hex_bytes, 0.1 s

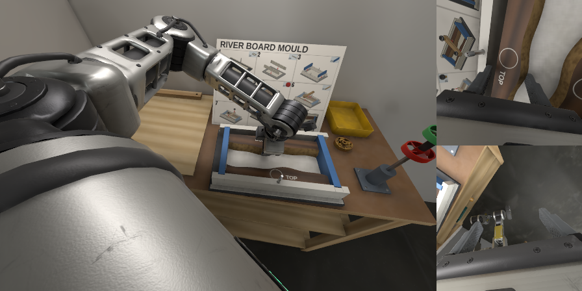R 433 225 -43, 0 100 0, 70 0 -71, 110. L 157 428 347, 6 91 42, -11 42 -90, 64. Base. Head 45 52. Camera 486, 0 79 62, 100 0 0

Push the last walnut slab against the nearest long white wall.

8008008008008008000007FC7E480A84A7FA8056A2800800800800800
